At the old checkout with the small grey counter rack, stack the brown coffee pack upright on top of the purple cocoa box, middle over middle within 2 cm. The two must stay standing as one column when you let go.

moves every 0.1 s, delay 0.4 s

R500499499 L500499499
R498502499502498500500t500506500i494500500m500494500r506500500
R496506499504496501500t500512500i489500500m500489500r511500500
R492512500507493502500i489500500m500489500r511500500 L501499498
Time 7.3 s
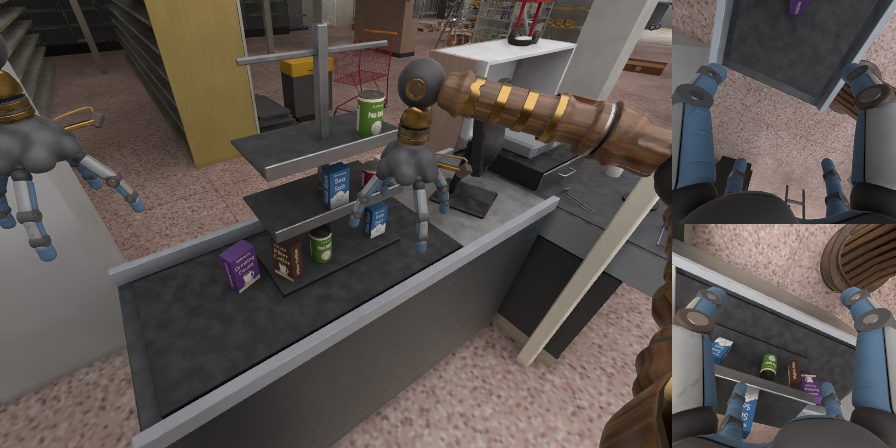C539 R536610394500600500403500477195t500390679i609500679m500609679r391500679e624553339 L375590368500600500597500523196t500610679i610500679m500390679r390500679e342533269

R488518501511490503500t500509500i489500500m500489500r511500500 L501499498
R485522500513488503500t500506500i489500500m500489500r511500500
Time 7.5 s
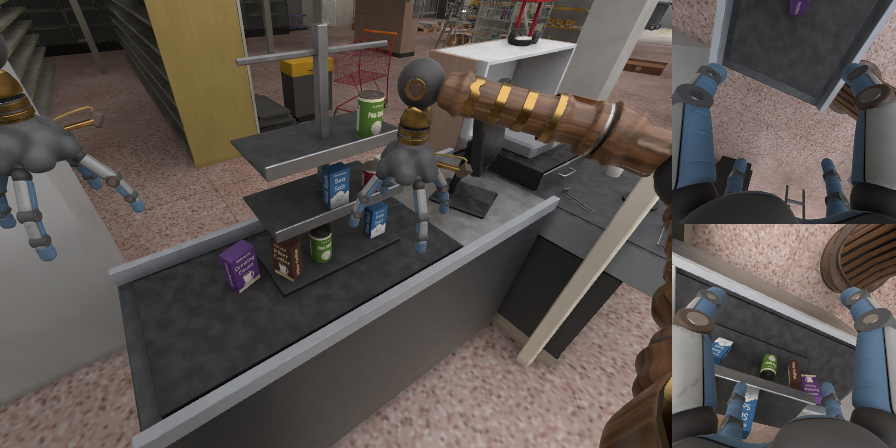C539 R535610394500600501403500476195t500392679i608500679m500608679r392500679e623554339 L375590368500600500597500523196t500610679i610500679m500390679r390500679e342533269

R484523500513488503500t500505500i489500500m500489500r511500500e505517498
R484524501513488503500t500505500i489500500m500489500r511500500
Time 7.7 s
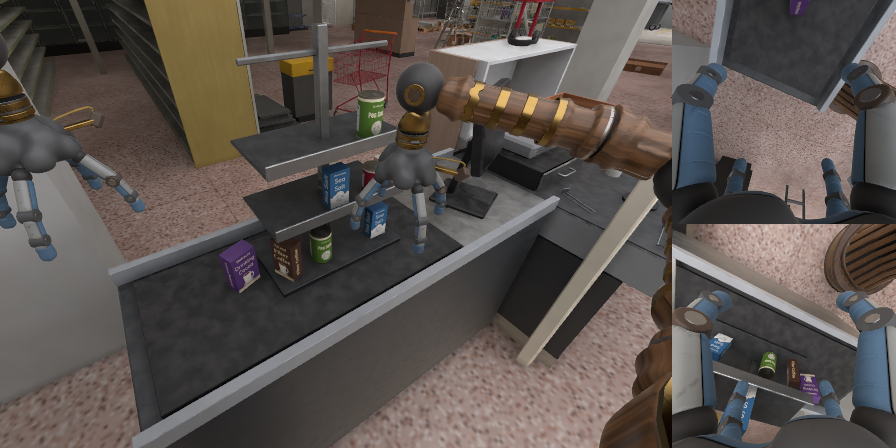C539 R533614395498600508405501469177t500402679i598500679m500598679r402500679e624556339 L375590368500600500597500523196t500610679i610500679m500390679r390500679e342533269

R485523502514487503500t500507500i489500500m500489500r511500500
R485524502514487504500t500508500i489500500m500489500r511500500
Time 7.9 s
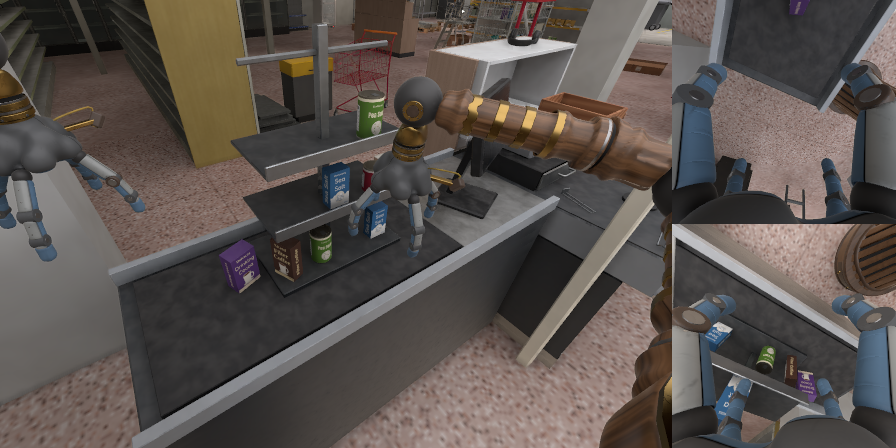C539 R530618395496599515407502463169t500405679i594500679m500594679r406500679e626560338 L375590368500600500597500523196t500610679i610500679m500390679r390500679e342533269

R485523501514487504500t500508500i489500500m500489500r511500500
R485523501514487504500t500508500i496500500m500496500r504500500
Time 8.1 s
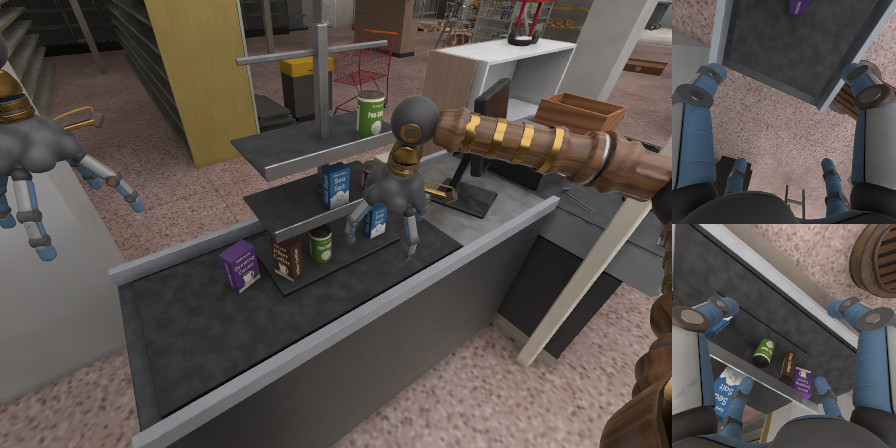C539 R526623396492597524411504455159t500408679i587500679m500587679r413500679e627563337 L375590368500600500597500523196t500610679i610500679m500390679r390500679e342533269

R485523502514487503500t500509500i496500500m500496500r504500500e507525493
R485523502514487503500t500509500i497500500m500497500r503500500e505525493
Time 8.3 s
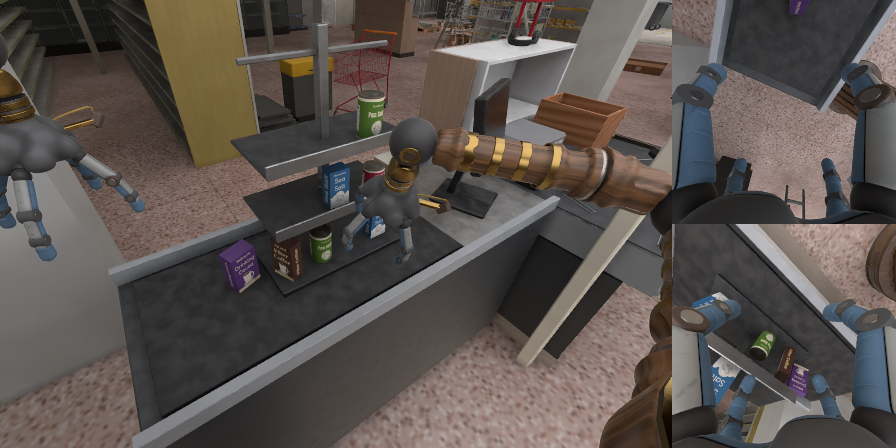C539 R523628397487594533416507446148t500413679i580500679m500580679r420500679e629569336 L375590368500600500597500523196t500610679i610500679m500390679r390500679e342533269

R484522502514487504500t500498500i498500500m500498500r502500500
R484522502513487504500t500504500i487500499m500487499r513500499
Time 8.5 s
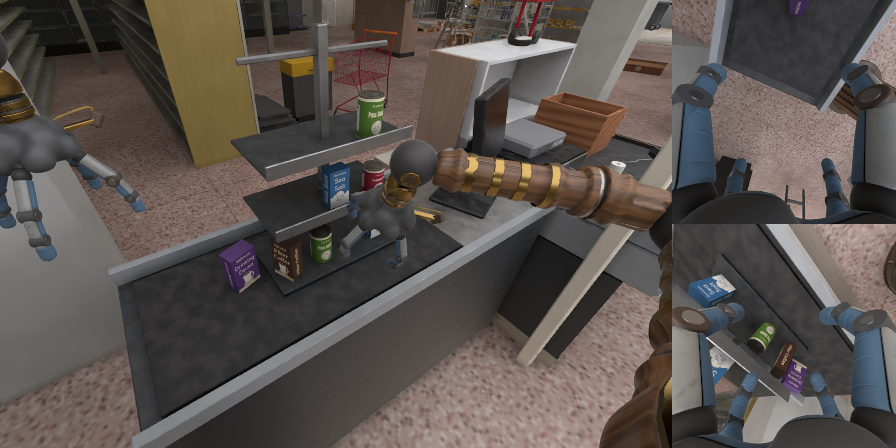C539 R519633398481589540422511439138t500418679i575500679m500575679r425500679e631574335 L375590368500600500597500523196t500610679i610500679m500390679r390500679e342533269

R486522503514488504500t500503500i499500500m500499500r501500500
R486521503514488504500t500504500
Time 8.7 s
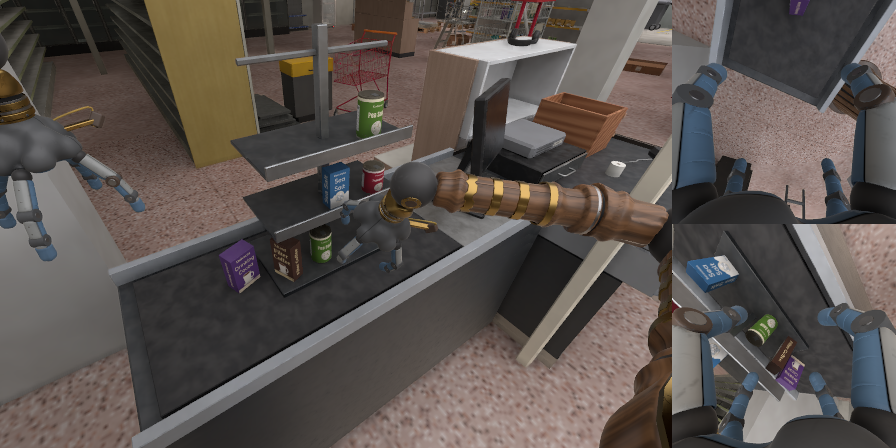C539 R515638399475585547428516433131t500424679i574500679m500574679r426500679e632579333 L375590368500600500597500523196t500610679i610500679m500390679r390500679e342533269

R485520503514487503500t500502500i501500500m500501500r499500500
R485520504514487503500t500502500i502500500m500502500r498500500
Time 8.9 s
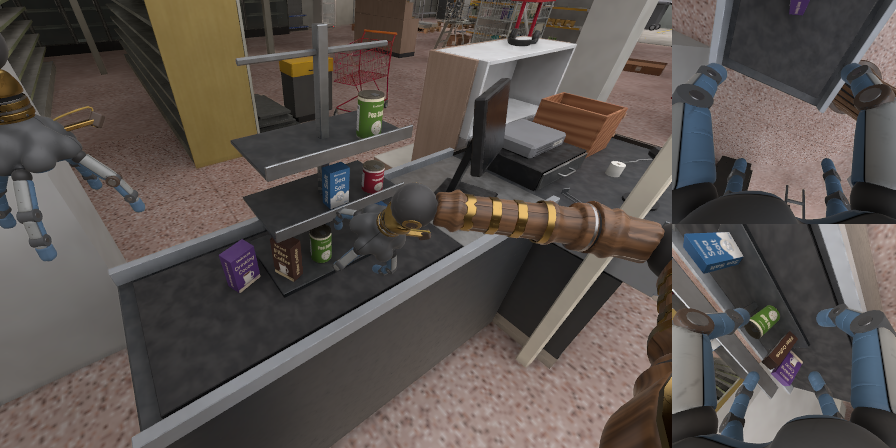C539 R511643400468579552434521428129t500422679i571500679m500571679r429500679e633586331 L375590368500600500597500523196t500610679i610500679m500390679r390500679e342533269

R486520504514487504500
R486519505513487504500i502500500m500502500
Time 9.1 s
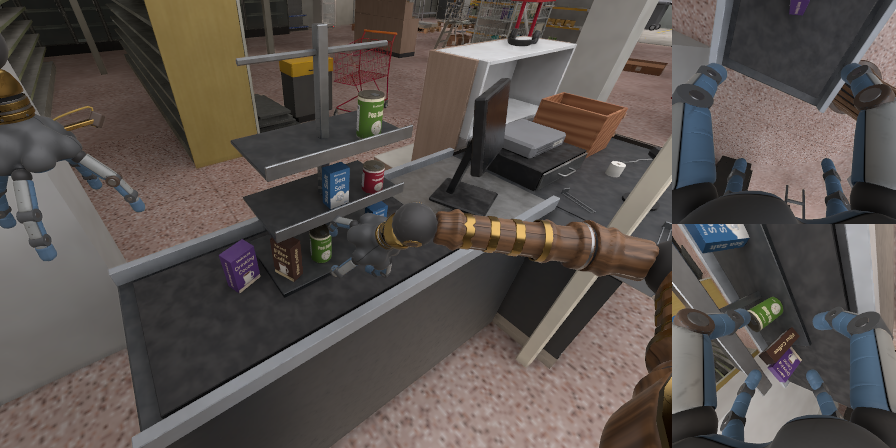C539 R508648401461572557441527424123t500427679i569500679m500569679r431500679e634593328 L375590368500600500597500523196t500610679i610500679m500390679r390500679e342533269

R486517505513487504500
R486516506514487503500
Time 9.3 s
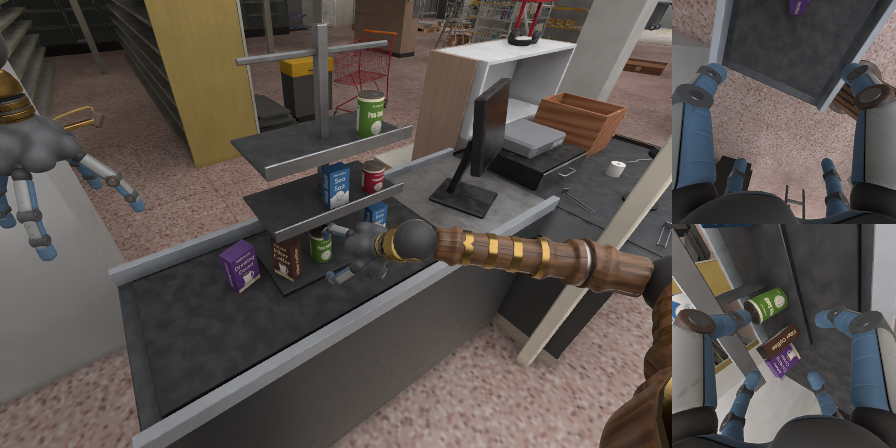C539 R503653403451564560450536421123t500428679i570500679m500570679r430500679e635599326 L375590368500600500597500523196t500610679i610500679m500390679r390500679e342533269

R486516506514488503500
R485516507513488504500
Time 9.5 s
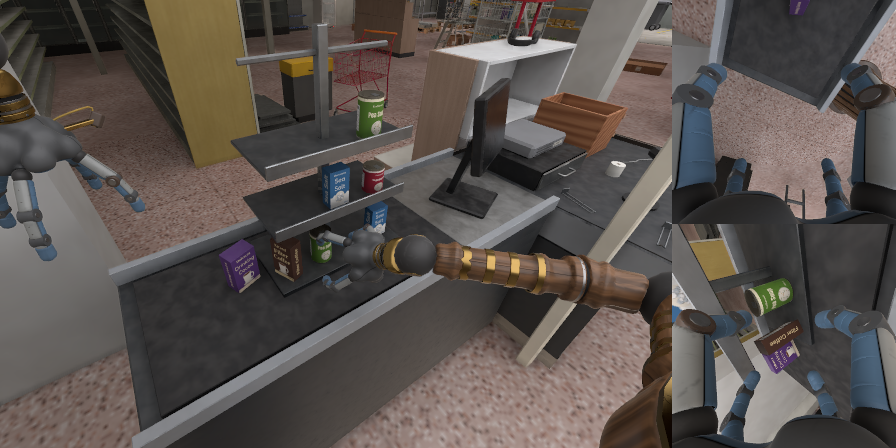C539 R500656404446558560455540420123t500428679i571500679m500571679r429500679e635605323 L375590368500600500597500523196t500610679i610500679m500390679r390500679e342533269

R485515509513487504500
R485514510513488503500
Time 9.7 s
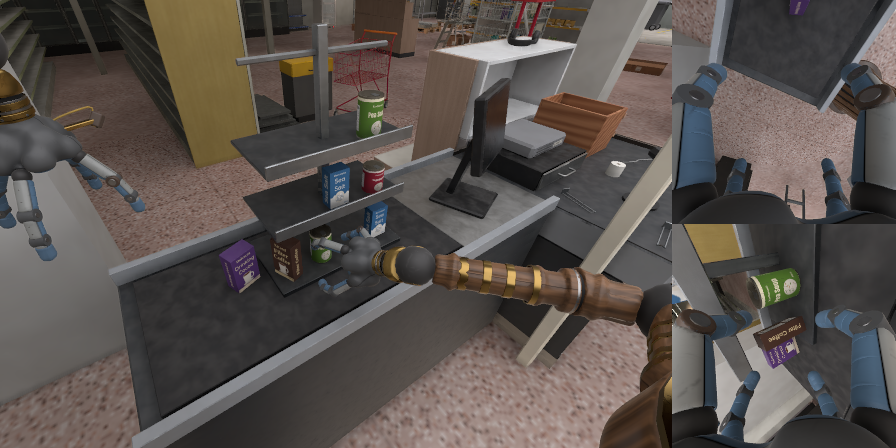C539 R496659405438551560462548421123t500428679i571500679m500571679r429500679e635609321 L375590368500600500597500523196t500610679i610500679m500390679r390500679e342533269

R485513510511490503500
R487512508508493502500
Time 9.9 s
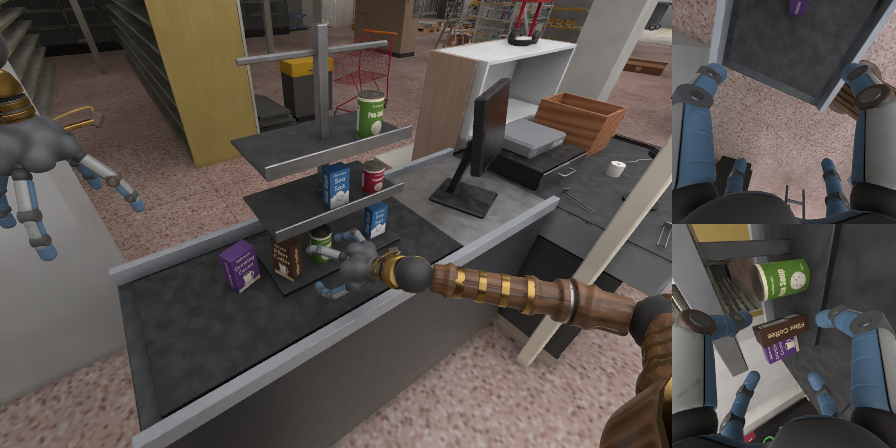C539 R492662406432543559468555423123t500428679i571500679m500571679r429500679e633614320 L375590368500600500597500523196t500610679i610500679m500390679r390500679e342533269

R489510507505495501500
R492506505503497501500
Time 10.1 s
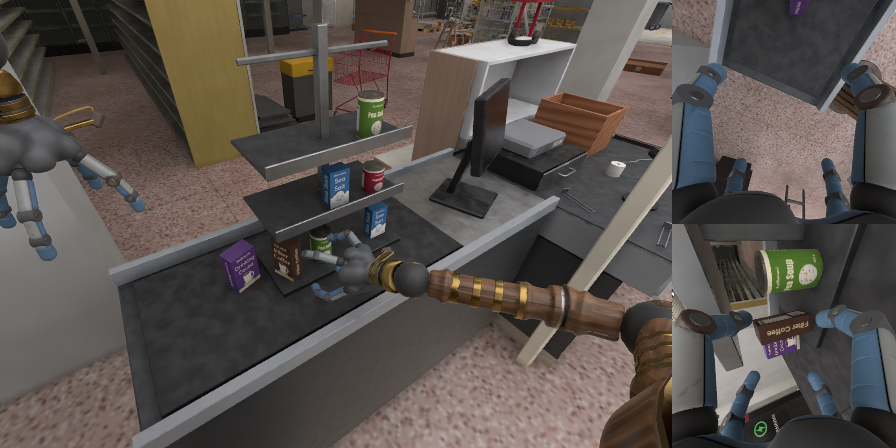C539 R489665409425536556474562426123t500428679i571500679m500571679r429500679e631618320 L375590368500600500597500523196t500610679i610500679m500390679r390500679e342533269

R496503502
hold
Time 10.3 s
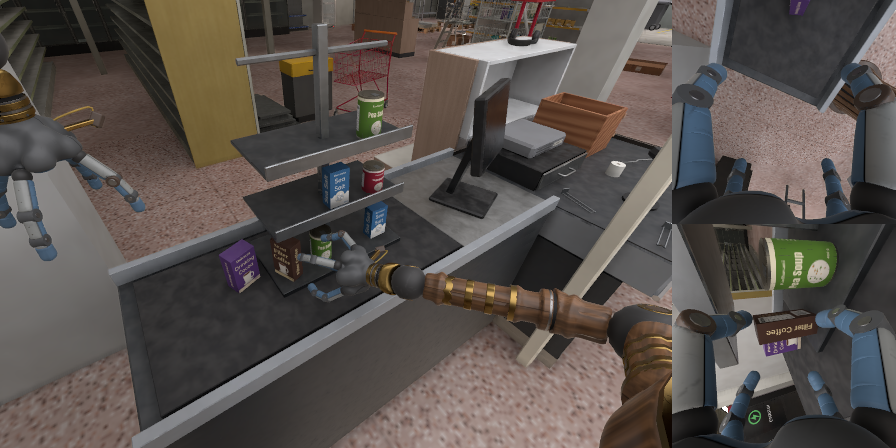C539 R485668410421531553478566428123t500428679i571500679m500571679r429500679e628621321 L375590368500600500597500523196t500610679i610500679m500390679r390500679e342533269

hold
hold
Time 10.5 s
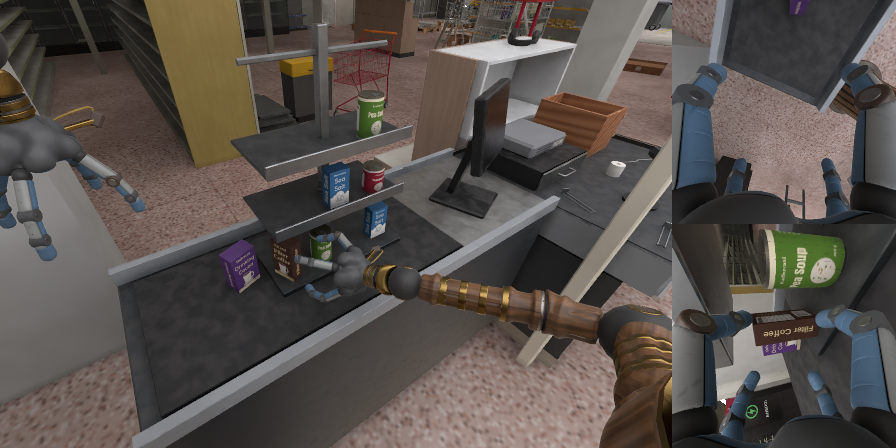C539 R483669412420529552479568429123t500428679i571500679m500571679r429500679e626622322 L375590368500600500597500523196t500610679i610500679m500390679r390500679e342533269

hold
R500499499
